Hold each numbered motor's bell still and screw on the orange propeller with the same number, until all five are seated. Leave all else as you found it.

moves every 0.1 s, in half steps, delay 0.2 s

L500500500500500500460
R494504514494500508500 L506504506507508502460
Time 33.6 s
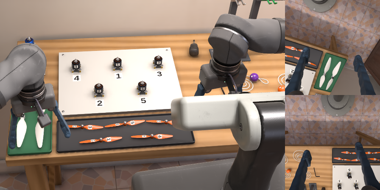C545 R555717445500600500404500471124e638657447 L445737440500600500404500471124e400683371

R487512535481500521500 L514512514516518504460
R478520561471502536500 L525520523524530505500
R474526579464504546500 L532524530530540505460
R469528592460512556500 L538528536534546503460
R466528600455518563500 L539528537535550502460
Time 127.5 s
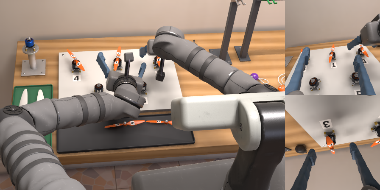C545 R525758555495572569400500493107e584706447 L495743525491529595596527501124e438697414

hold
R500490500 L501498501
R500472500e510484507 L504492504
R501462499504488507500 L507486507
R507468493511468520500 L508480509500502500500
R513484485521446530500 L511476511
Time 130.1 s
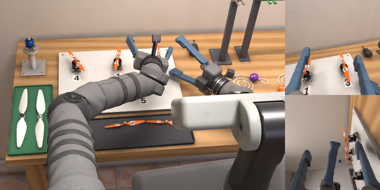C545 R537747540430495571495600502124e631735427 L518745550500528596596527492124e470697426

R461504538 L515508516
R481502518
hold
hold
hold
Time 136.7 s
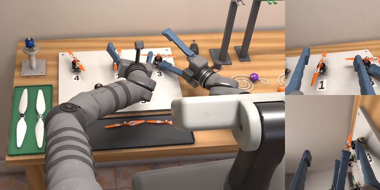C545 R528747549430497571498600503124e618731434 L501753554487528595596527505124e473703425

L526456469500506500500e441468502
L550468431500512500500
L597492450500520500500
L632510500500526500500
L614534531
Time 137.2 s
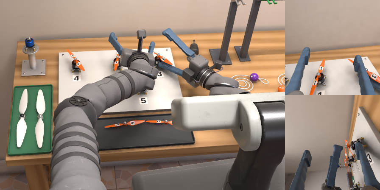C545 R528747549430497572498600503124e618731434 L504747554489528595596527503124e470699426

L562552526
L504546487500502500500
L474528445500498500500
L434506433500490500500
L382500450500480500500e389496480
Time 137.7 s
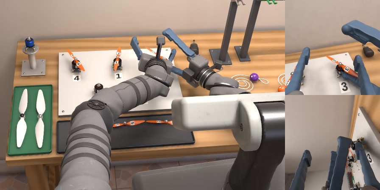C545 R528747549430497572498600503124e618731434 L521753555499529596596527493124e481703426

L369498494500476500500
L405498540500482500500
L454500573500488500500
L488496585
L496476562500496500500
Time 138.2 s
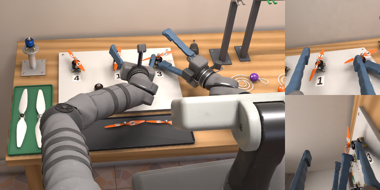C545 R528747549430497571498600503124e618731434 L501753550488528595596527504124e468703424

L504456524
L523454472500504500500
L548466431500512500500
L590488446500520500500
L632506495500526500500
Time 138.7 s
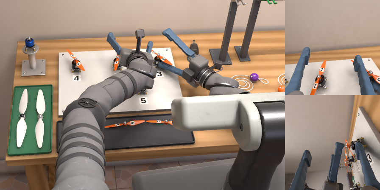C545 R528747549430497572498600503124e618731434 L502748556487528595596527505124e470700426

L627512527500524500500
L583510525
hold
L510502504
hold
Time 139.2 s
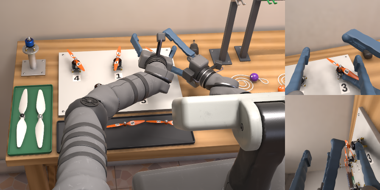C545 R529747549430496572498600503124e618731434 L522748555500528596596527492124e479701427

hold
hold
hold
hold
L499502501
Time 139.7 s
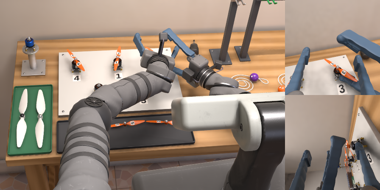C545 R528747549430497572498600503124e618731434 L523748555501528596596527491124e480701427

L499504501
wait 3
L490524504500498500500
R493498504 L480544500500496500500
L469542471500496500500e466518491
L461520437500494500500
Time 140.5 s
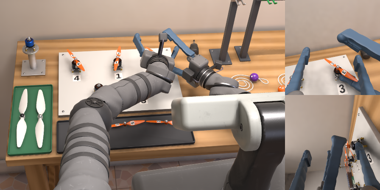C545 R528747549430497572498600503124e618731434 L523749555501528596596527491124e481701427

L422504434500488500500
L373500456500478500500
L374500503500476500500
L416500546500482500500
L465500576
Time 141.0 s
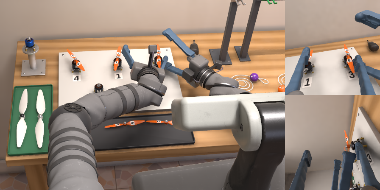C545 R529747549430497572498600503124e618731434 L511754547494528596596527498124e466704424

L490494582500494500500
L496472557
L504454518500500500500
L524456468500506500500e436468501
L552470430500512500500
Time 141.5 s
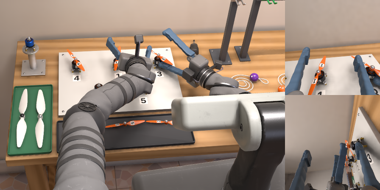C545 R529747550430497572498600503124e618731434 L501753559486528595596527506124e478704426

L597492450500520500500
L634508500500526500500
L614532531
L560550528
L503546489500502500500
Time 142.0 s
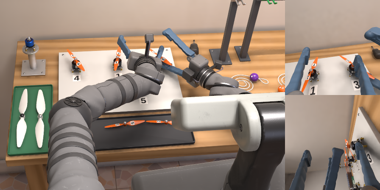C545 R528747550430497572498600503124e618731434 L513747552495528596596527497124e471700426

L472526446500498500500
L436506431500492500500
L382500450500480500500e389498480
L370500493500476500500
L405500540500480500500
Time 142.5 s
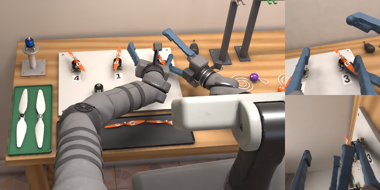C545 R528747549430497571498600503124e618731434 L515754548496528596596527496124e467704424

L454502570
L488498582500494500500
L496478562
L502458528
L521454479500504500500
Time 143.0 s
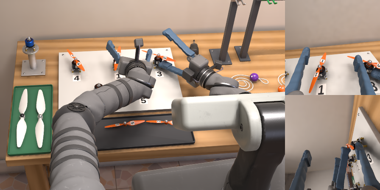C545 R528747549430497572498600503124e618731434 L500754556487528595596527505124e473704425

L546466436500510500500
L587486443500518500500
L629504492500526500500
L621528527500524500500
L572550531500514500500
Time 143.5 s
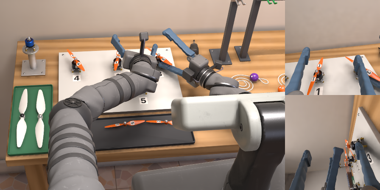C545 R528747549430497572498600503124e618731434 L509747552492528596596527500124e470701426

L513548496500502500500
L479530456e445512489
L450510431500494500500e394500486
L397500446500484500500
L367500479500476500500
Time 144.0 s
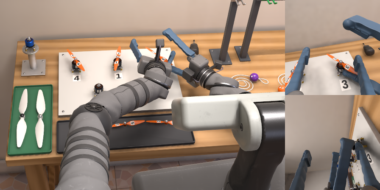C545 R528747550430497571498600503124e618731434 L519754551498528596596527494124e473704425

L391502525500478500500
L440502561500486500500
L482502582500492500500
L495486572
L499464542
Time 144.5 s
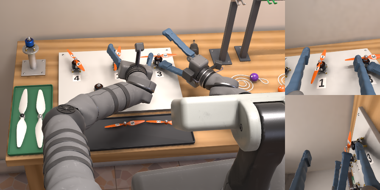C545 R528747549430497572498600503124e618731434 L501754553487528595596527505124e472704425

L511452497500502500500
L535462450500508500500
L567478432500516500500
L614498470500522500500
L633516516500524500500
